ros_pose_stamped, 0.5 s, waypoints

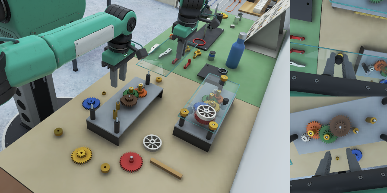R 467 -51 116, -1 0 -100, 1 -100 0, 36. L 578 184 149, 0 0 -100, 0 -100 0, 17. Base. Camera 843 -570 605, -35 67 -65, 85 52 9
right_pose: {position: {x: 0.4665, y: -0.0513, z: 0.1158}, orientation: {x: 1.000, y: 0.004, z: -0.003, w: 0.001}}
right_gripper: {position: 0.0355}
left_pose: {position: {x: 0.5779, y: 0.1839, z: 0.1486}, orientation: {x: 1.000, y: 0.002, z: 0.000, w: 0.000}}
left_gripper: {position: 0.0167}
base: {forward: 0.0000, left: 0.0000, turn_left: 0.000}

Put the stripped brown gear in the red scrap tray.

right_pose: {position: {x: 0.5215, y: -0.0650, z: 0.1076}, orientation: {x: 1.000, y: 0.003, z: -0.001, w: 0.002}}
left_pose: {position: {x: 0.5780, y: 0.1838, z: 0.1502}, orientation: {x: 1.000, y: 0.002, z: -0.001, w: 0.001}}
left_gripper: {position: 0.0002}
